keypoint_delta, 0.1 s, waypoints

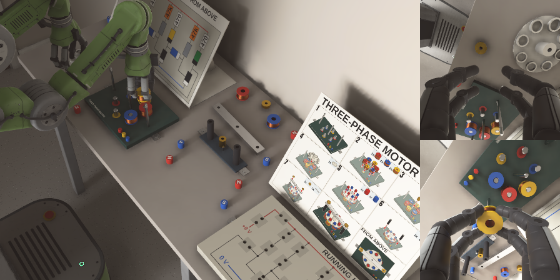R -183 1068 1109, 1 100 0, 11 0 99, 15, tips 19 -15 146, 18 16 146, -18 17 145, -18 -17 146. L -421 1115 1288, 0 100 0, 43 0 90, 32, tips 19 24 146, 18 -24 146, -18 -25 146, -18 25 147. Base. Camera 2005, 0 75 66, 100 0 0

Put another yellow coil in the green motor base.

R460501522498499513493499486t499512495i500482492m500484493r500519492 L501500499501500505497500497t500499500i500500500m500500500r500500500 B500500500
